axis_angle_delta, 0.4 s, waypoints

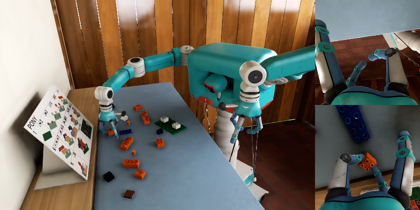R 621 -289 20, 0 -1 -100, 100 -7 0, 25, tips 0 -19 122, 83 0 118, 0 20 122, -84 0 118. L 400 339 202, 1 0 -100, 15 -99 0, 12, tips 0 13 111, 96 0 109, 0 -13 111, -95 0 110. Base. Camera 1056 695 651, -55 -71 -43, -77 63 -5

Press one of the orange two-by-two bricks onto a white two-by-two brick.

right position: -4.4 1.7 3.7; rotation: -0.07 0.09 0.99 0.5; gripper: 1.0; thumb: 0.0 2.2 -1.3; index: -0.5 0.0 0.3; middle: 0.0 -3.0 -2.0; ring: 0.6 0.0 0.3
left position: 0.0 0.0 0.0; gripper: 1.2; index: 0.1 0.0 0.0; middle: 0.0 0.0 0.0; ring: -0.2 0.0 -0.2
base: 0.0 0.0 0.0
